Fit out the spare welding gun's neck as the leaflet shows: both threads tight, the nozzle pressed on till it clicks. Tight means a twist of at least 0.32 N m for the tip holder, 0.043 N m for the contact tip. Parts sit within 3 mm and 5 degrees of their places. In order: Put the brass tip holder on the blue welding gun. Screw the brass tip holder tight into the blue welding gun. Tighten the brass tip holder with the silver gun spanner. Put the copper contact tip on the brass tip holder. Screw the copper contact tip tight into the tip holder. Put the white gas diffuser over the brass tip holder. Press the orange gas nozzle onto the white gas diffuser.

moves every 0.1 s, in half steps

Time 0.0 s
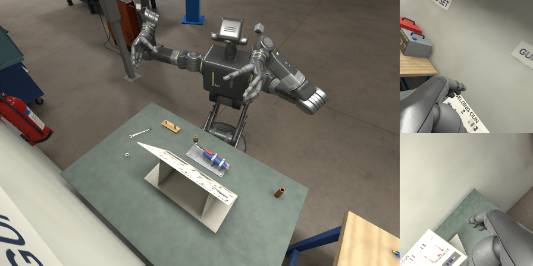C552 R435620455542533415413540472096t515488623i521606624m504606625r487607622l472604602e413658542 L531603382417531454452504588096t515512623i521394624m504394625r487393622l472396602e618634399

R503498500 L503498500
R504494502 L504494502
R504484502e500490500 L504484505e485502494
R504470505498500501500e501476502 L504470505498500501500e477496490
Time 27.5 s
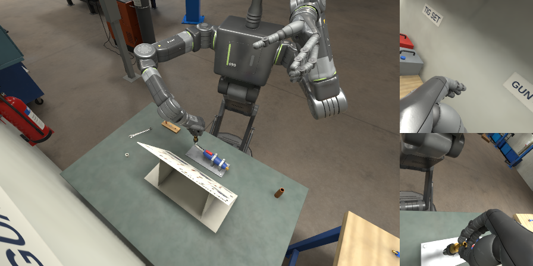C552 R496675387499600500599501517000t514539624i524555625m506550624r491541557l479540552e439614447 L541556348417531454452504588096t515512623i521394624m504394625r487393622l472396602e605606367

R502498506500614497500i498492497m500499499r499501499l500501499
R502498506500600497500e468452557 Le501502502
R504498505499586498500 L501498502
R504498505499576498500i498491497m500499500r500502499l500501500e494434525
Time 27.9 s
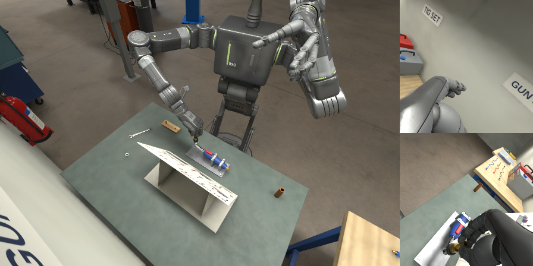C552 R495675387500600500586501449000t514540624i524555625m506550624r490542556l478541551e432606459 L541555348417531454452504588096t515512623i521394624m504394625r487393622l472396602e605606367

R504498505499568498500
R504498505500562500500e502468506
R505498504500558500500e496506505
R505498504499562498500e492534506
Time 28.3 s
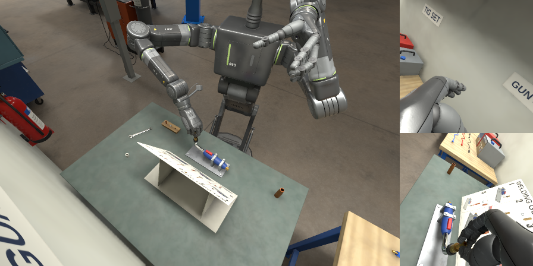C552 R495675388500600501555501417000t514540624i524555625m506550625r490543556l478542551e432599461 L541555348417531454452504588096t515512623i521394624m504394625r487393622l472396602e605606367

R505498504499570498500
R505498504500578500500
R506498501500588500500
R506498501500602500500e531524436
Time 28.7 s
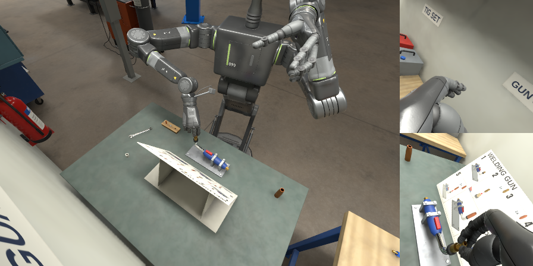C552 R496675388501600501506501400000t514540623i524555626m506550625r490543556l478542551e433606458 L541555348417531454452504588096t515512623i521394624m504394625r487393622l472396602e605607367

R506498501500612500500t504510497i497490496
R504498499500618500500e566516405 Le501500502
R504500499501622502500
R504498499501622502500e579506409
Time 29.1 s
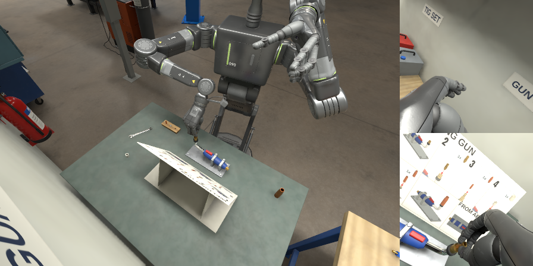C552 R496675388502600500433501426000t515539624i523555625m506549624r490543556l478542551e443610442 L541556348417531454452504588096t515512623i521394624m504394625r487393622l472396602e605607367

R504498499501622502500t502507498i499494498m500501500e585480417 Le498500501
R502500499501622502500t500501500i500499500e579484432
R502498499501586502500t500499500i500501500
R501500502501500502500t500499500i500502500m500502501
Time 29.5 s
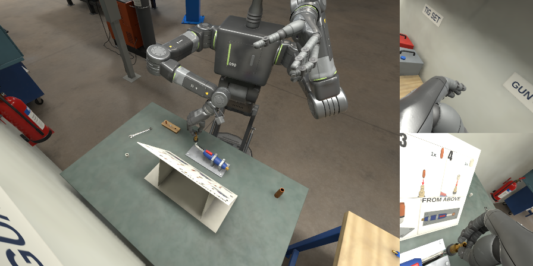C552 R496675387500600500400500494000t514538624i524556626m506549623r490543556l478542551e457608429 L542555348417531454452504588096t515512623i521394624m504394625r487393622l472396602e605607367

R500500503500422500500t500498500i500502500m500503501e463474531
R498500504500386500500t500497500i500502500m500504501
R498498504498378501500t500494500i500506499m500514502r500498502l500499502
R500498503498378501500t501496500i500505500m501517503r500499504l500499503e429474579
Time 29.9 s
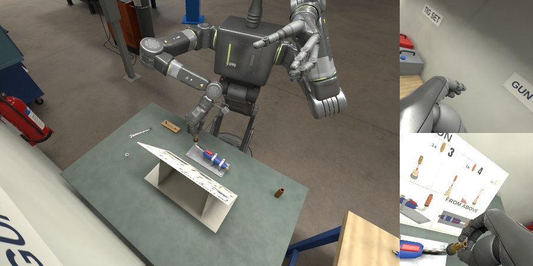C552 R496675388500600500424500435007t514534624i524560626m505554624r490543556l478542552e448604438 L542555348417531454452504588096t515512623i521394624m504394625r487393622l472396602e605607367

R500498503499380498500i500503500m501514502r500497504l501498505
R500498503500380500500m501503501r500499505l500499503e433484594
R500496503497386500500t500499500m500498500r500500504l500500503
R500496503499400498500r500500504l500500502e469480559
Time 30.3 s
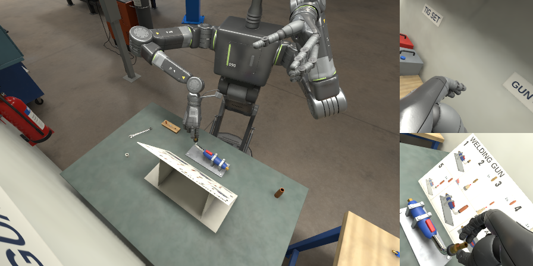C552 R496676388500600500497500400017t515532624i524563626m506564626r490541562l478540556e435600455 L541555348417531454452504588096t515512623i521394624m504394625r487393622l472396602e605607367

R498498504499414498500m500498500r500500502
R500496500499424498500r500500502l501500501
R500500500500434500500r500500502l501500501
R500496497500442500500
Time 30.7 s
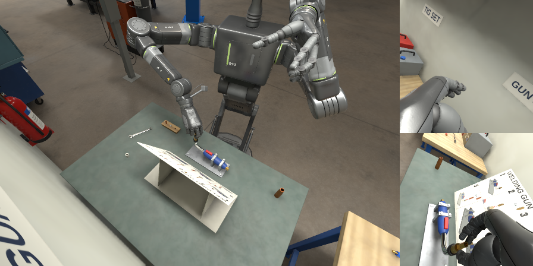C552 R496676388500600500549500413016t515531624i524563626m506562625r490541565l479540558e434594459 L541555348417531454452504588096t515512623i521394624m504394625r487393622l472396602e605607367

R500498500500446500500l500499501e497516500
R500496500499446498500e486556505
R500500503500438500500e482588506
R498498501498426501500e492602493 Le497500500
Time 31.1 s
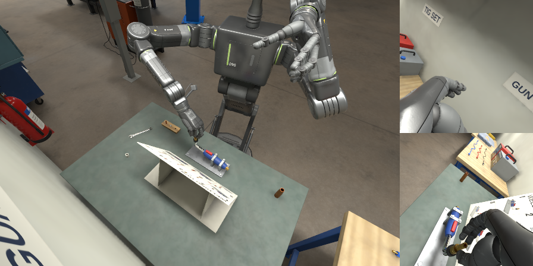C552 R496675387500600500579500438016t515531624i524563626m506562625r490540566l478539559e432602460 L541555348417531454452504588096t515512623i521394624m504394625r487393622l472396602e605607367

R498498501500418500500e506598478
R500498500500404500500
R503500500500390500500
R504498499498382501500
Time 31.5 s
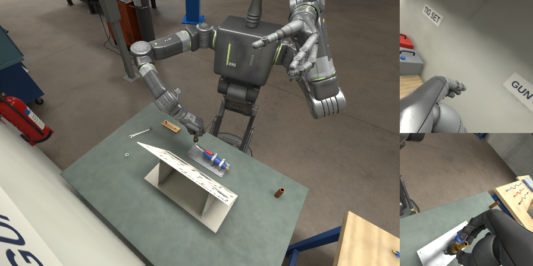C552 R495676387500600500600500499016t515531624i524563626m506562625r490540566l478539559e436617452 L541555348417531454452504588096t515512623i521394624m504394625r487393622l472396602e605607367

R504498499498380501500t500502500i500497500m500497500e568506411
R503498500498380501500t500505500i500494500m500495500
R503498500500378503500i500494500m500494500
R503498500500378503500t500505500i500494500m500494500e581488425
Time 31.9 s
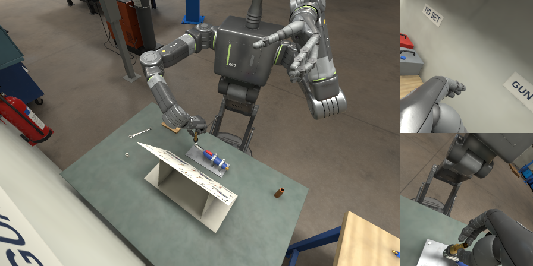C552 R496675387502600499568499573008t515535624i524558626m506558626r490540566l478539559e450619435 L541555348417531454452504588096t515512623i521394624m504394625r487393622l472396602e605607367

R503498500498384504500t500504500i500494500m500494500e572464440
R500498500499420506500t500501500m500497500
R498498501499464506500t500505498i499497498m500499498r500500499
Rt501510496i498495497m500498497r500500497l501500498
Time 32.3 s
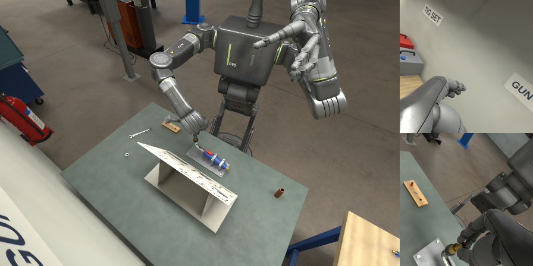C552 R496675387501600500519500598003t515536625i524555626m506553625r490540566l478539559e460614427 L542555348417531454452504588096t515512623i521394624m504394625r487393622l472396602e605607367

Rt501513496i498494497m499497498
Rt501510497r500500497l501501497
Rt501507498i499495498m500499500r500500497
R500496503500506500500r500500497l500500498
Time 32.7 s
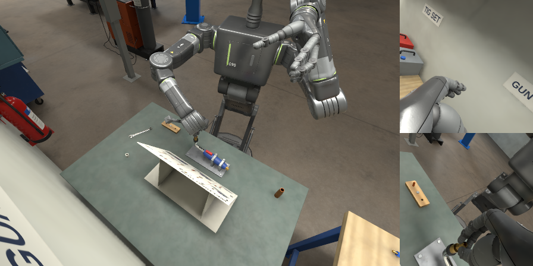C552 R496676387500600500519500598001t515538624i524555626m506552624r490540562l479540556e460614427 L542556348417531454452504588096t515512623i521394624m504394625r487393622l472396602e605607367

R498498504500542500500r500500497l500500498e481500512
R498498504500586500500r500500497l500500498
R496498505500612500500e434506553
R496498505499620498500t502508497i499495498m500497498r500501497l500501498
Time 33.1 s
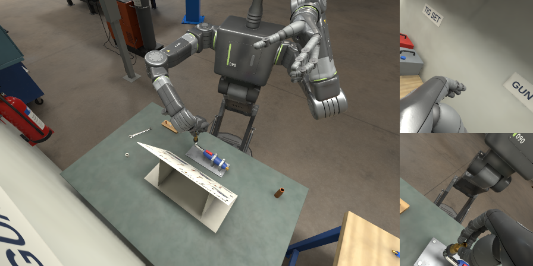C552 R496676387500600500562500579001t514538624i524554625m506553624r490540559l479540554e452615433 L542555348417531454452504588096t515512623i521394624m504394625r487393622l472396602e605607367

R498498504499622498500t502510497i499495498l500501498e422502579
R498498504500622497500t503510497m499496498e424494588
R499496506500622497500i498494498m499496498r499501499l500501499
R499498506499618498500t502510496e445476582
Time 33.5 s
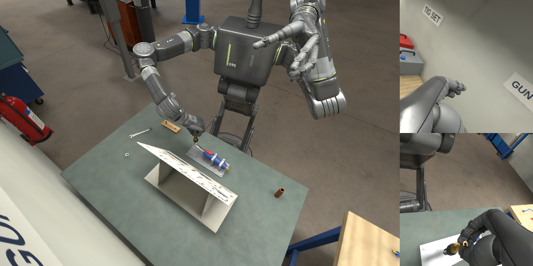C552 R495676387500600500600500507000t514539624i524554625m506552624r490541557l478541551e438614449 L541556348417531454452504588096t515512623i521394624m504394625r487393622l472396602e605607367

R502496506499606498500t502510497m500497499r500502499e459458569
R502498503499590498500
R502498503499580498500e489442531
R502498503499570498500
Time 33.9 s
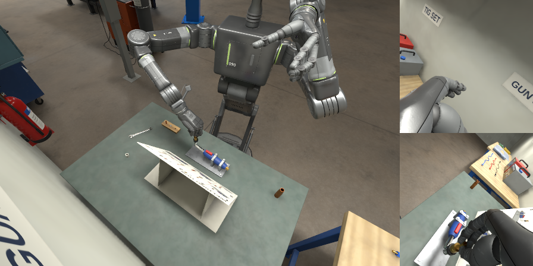C552 R495676387500600500582500443000t514540623i524555625m505549622r490543556l478542551e432605460 L541555348417531454452504588096t515512623i521394624m504394625r487393622l472396602e605607367

R504498502499562498500i498492497m500501501
R504498502500556500500t503509497i499493498m500499500e512442496
R504498502500554500500
R504498502502558499500
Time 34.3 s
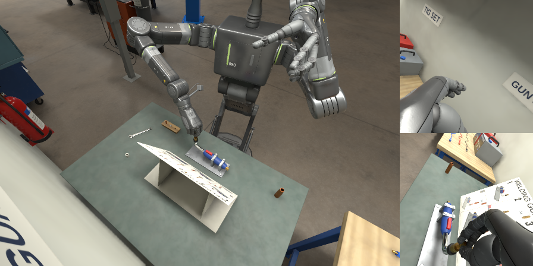C552 R495676388500600500553500415000t513541623i524554626m505548623r490543556l478542551e434594460 L541555348417531454452504588096t515512623i521394624m504394625r487393622l472396602e605607367

R504500502502566499500
R504498502500574500500i498493498
R504498499500584500500e512528466
R504498499500600500500t503509497m500499500
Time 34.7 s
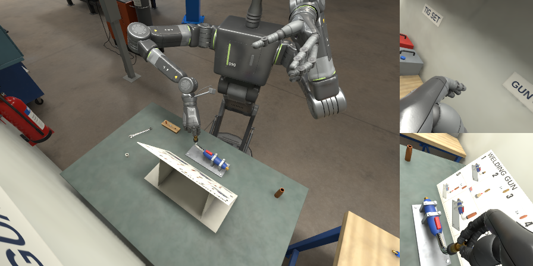C552 R496676388501600500506500400000t513541623i524554626m505548622r490543556l478542551e434599457 L541555348417531454452504588096t515512623i521394624m504394625r487393622l472396602e605607367

R504498499500614500500t503510497i498493497e550514417
R503498498500620500500
R503498498501622502500e572518407
R502500499501622502500
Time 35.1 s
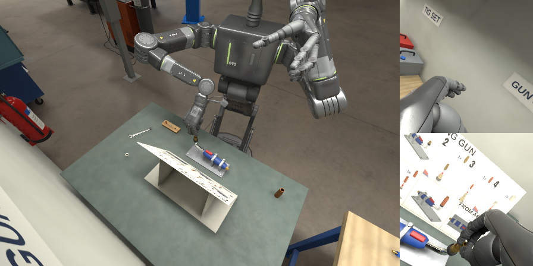C552 R496676388502600499433501426000t512540624i524553625m505547622r490543556l478542551e445603441 L541555348417531454452504588096t515512623i521394624m504394625r487393622l472396602e605607367

R502500499503622500500t504510497i498495498m500501501e577518426
R500498500503622500500t503504498i499500499m501506501r500499502l501499502
R500498500503588500500t503495500i500506500m501512503r500498506l500499503
R498498501501502502500t503491501i501508500m501514503r500498509l500499505e503494498
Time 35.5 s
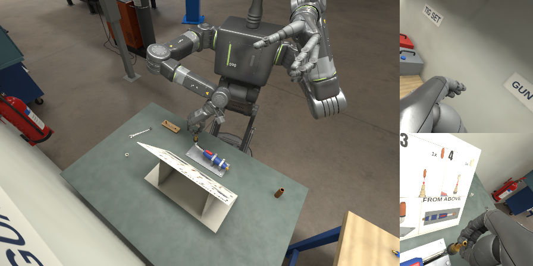C552 R497676387501600499400501493000t513539623i524556625m506550622r490542558l478541553e458608429 L542555348417531454452504588096t515512623i521394624m504394625r487393622l472396602e605607367

R497498502501424502500t502491501i500507500m501514503l500499504e465470530
R494498502501386502500i499506500m501515504r500499504
R496500505501380502500t500498500i499502500m501508502l500500502e434472565
R498498507500378500500m500500501
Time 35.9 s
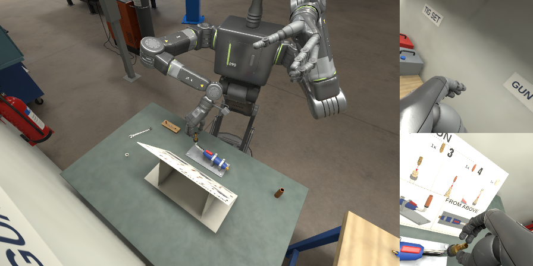C552 R496676387500600500423500436019t515531624i524564625m507566626r490540566l478540557e449602437 L541556348417531454452504588096t515512623i521394624m504394625r487393622l472396602e605607367

R500496507500376500500i500499500m500497500l500500502e426480591
R499498506500378500500l501499502
R499498506498384501500t500501500e449484582
R498498504498400501500
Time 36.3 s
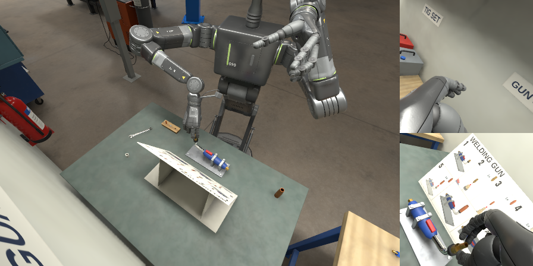C552 R496676388500600501496501400017t515531624i524563625m507563626r490540566l479539560e436599454 L541555348417531454452504588096t515512623i521394624m504394625r487393622l472396602e605607367

R498496501499412498500
R498498501500422497500
R499496498499434498500
R499496498497446500500e507480500
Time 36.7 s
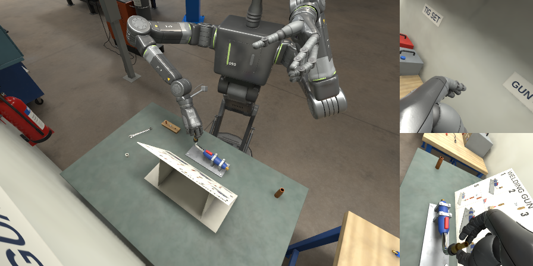C552 R496676388500600501549500413016t515532624i524563625m507563626r490540566l479539560e435592459 L541555348417531454452504588096t515512623i521394624m504394625r487393622l472396602e605607367

R499496498498450501500e494516505
R500498500500452500500e483556508
R500498500500444500500e479582509
R500500503500430500500e488602497 Le499502498
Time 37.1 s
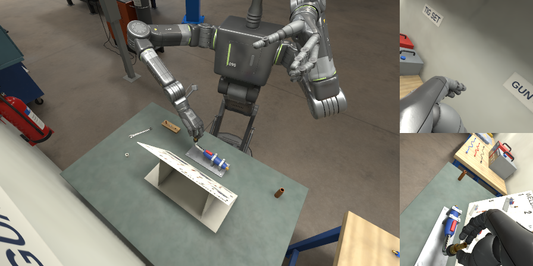C552 R496676387500600500576500435016t515532624i524563625m507563626r490540566l479539560e433600460 L541555348417531454452504588096t515512623i521394624m504394625r487393622l472396602e605607367

R500498503500420500500e501600484
R500498500500408500500
R502500499500394500500
R504498499498384501500e554522416
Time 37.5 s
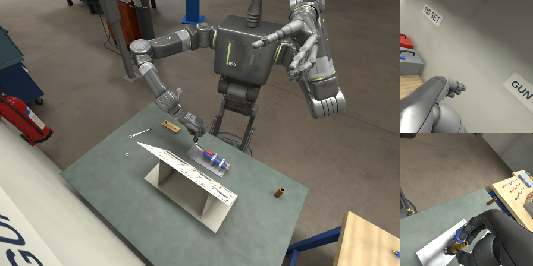C552 R495676387500600500600500492016t515532624i524563625m507563626r490540566l479539560e436616453 L541555348417531454452504588096t515512623i521394624m504394625r487393622l472396602e605607367

R503498500498380501500m500498499
R503498500498380501500t500504500i500495500m500494499e573502411
R503498500500378503500
R503498500500378503500t500504500i500495500m500495500e583488421
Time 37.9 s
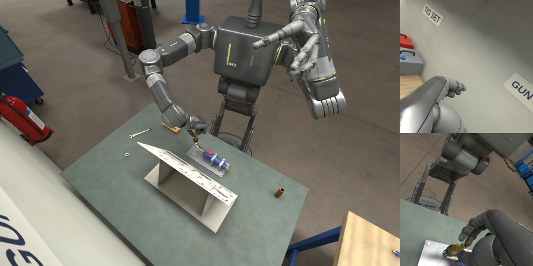C552 R496676387502600499573499569009t515534624i524559625m507558625r490540566l479539560e449617436 L541555348417531454452504588096t515512623i521394624m504394625r487393622l472396602e605607367

R503498500500378503500t500504500i500495500m500496500
R500496500500408503500t500499500i500495500m500496500e556476458
R498498501499454506500i500494500m500495500
Rt500504499i499498499m499500500
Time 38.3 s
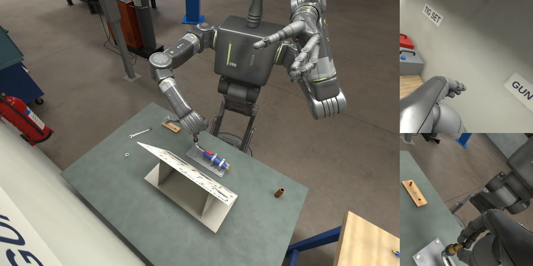C552 R496675387502600500520499598004t515535624i525555626m507553625r490540566l479539560e460614427 L542555348417531454452504588096t515512623i521394624m504394625r487393622l472396602e605607367

Rt500509498i498497498m499499499r500501499l500500498
R497500500498500501500t501512496i498495497m499497497r500500497
R498498501t501512496m500496497l501500497
R500498503500510500500t501507498m500497499r500500497
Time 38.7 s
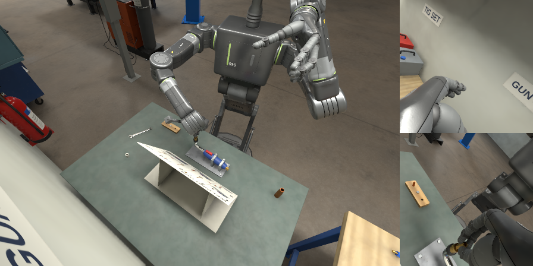C552 R496676387501600500519500598000t515539623i524555625m506552624r491540563l479539557e460614427 L542555348417531454452504588096t515512623i521394624m504394625r487393622l472396602e605607367

R498498504500550500500m500499500r500500497l501500498
R498500504500592500500l500500498e449508539
R496498505499616498500r499500497l500500498
R496498505499620498500t502508498m500499500l500500498e422502572
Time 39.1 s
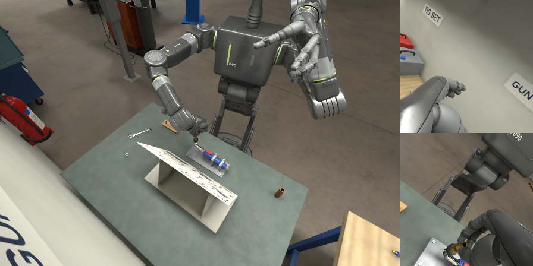C552 R496676387500600500565500576000t514538624i524555625m506552624r490540560l479539555e451615434 L542556348417531454452504588096t515512623i521394624m504394625r487393622l472396602e605607367

R498498504500622497500t502509497i499494498m500498499r500501497l500501498
R499498506502622499500t503511497l500501498e427492589
R499500506502622499500t503510497i498493498r500501498l500501498
R499498506499616498500m500497499r499501499e446474584
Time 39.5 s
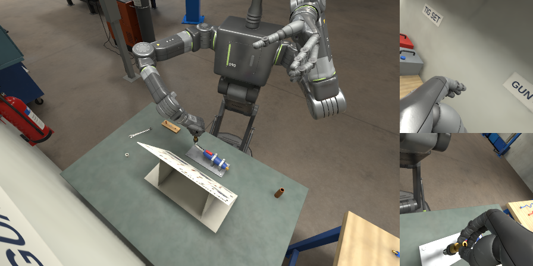C552 R495676387500600501600500502000t514539624i524555625m506551623r490541557l479541552e437614450 L541555348417531454452504588096t515512623i521394624m504394625r487393622l472396602e605607367

R502498506499602498500i498492497l500501499e463458564
R502500506499588498500
R504500505500580500500t503510496m500499500r500502499e491440527
R504500505500570500500t502511496i498493497m500498499
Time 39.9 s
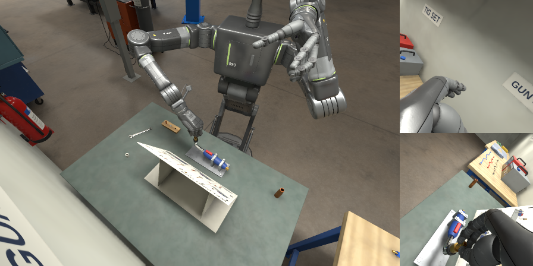C552 R495676387500600500581500441000t514539624i524554625m506550623r490542556l478541551e432605460 L541555348417531454452504588096t515512623i521394624m504394625r487393622l472396602e605607367

R504498505499562498500e510440500
R504498505499556498500
R505498504500556500500
R505500504501562502500
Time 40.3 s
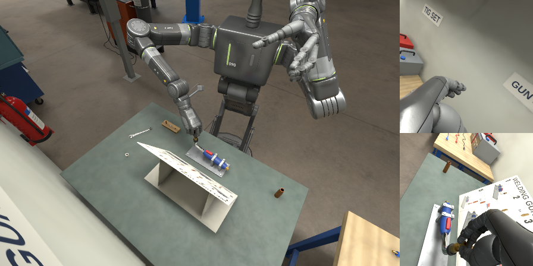C552 R495676388501600500550500414000t514540623i524554625m506550623r490543556l478542551e433596460 L541555348417531454452504588096t515512623i521394624m504394625r487393622l472396602e605607367

R505498504500570500500
R505498504500576500500e506526478
R506498501500590500500
R506498501500606500500e543518427
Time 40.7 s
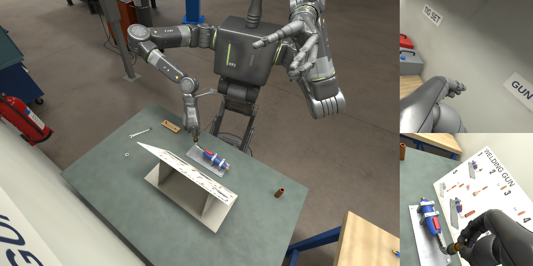C552 R496676388501600501499501400000t513540623i524555625m506550623r490543556l478542551e434601456 L541555348417531454452504588096t515512623i521394624m504394625r487393622l472396602e605607367

R504498499498618501500
R504498499500620503500e572512403
R503498498501620502500
R503498498501620502500t503509497i498494498m500499500e577516419
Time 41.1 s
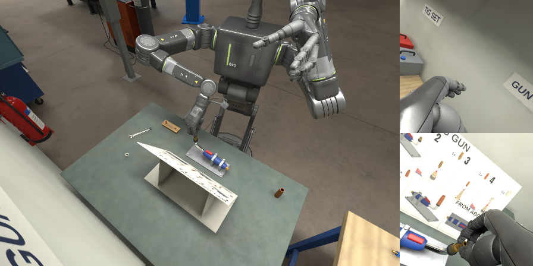C552 R496676388502600500427501432000t513540623i524554625m506550623r490543556l478542551e446604439 L542555348417531454452504588096t515512623i521394624m504394625r487393622l472396602e605607368

R502498499503622500500t501504499i499498499
R502498499501618502500t500501500i500501500m500501500
R500500500501554502500t500499500i500501500m500501500
R501498502501464502500t500499500i500502500m500503500e492464509
